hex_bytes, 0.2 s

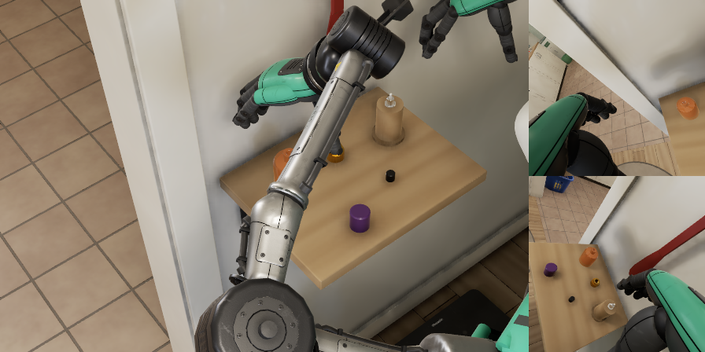R 245 839 976, -1 100 -1, -98 0 19, 96, tips 15 -12 123, 21 106 124, 4 106 125, -13 107 122, -28 104 102. L -7 788 786, -1 100 0, 81 1 -59, 96, tips 15 12 123, 21 -106 124, 4 -106 125, -13 -107 122, -28 -104 102. Camera 1083, -4 74 67, 100 6 0

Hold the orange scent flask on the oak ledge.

8888178557D57F56ED0008008008008008008008008008008008008008008008008037FE800800800801000800800800800800800800800800800800800800800800
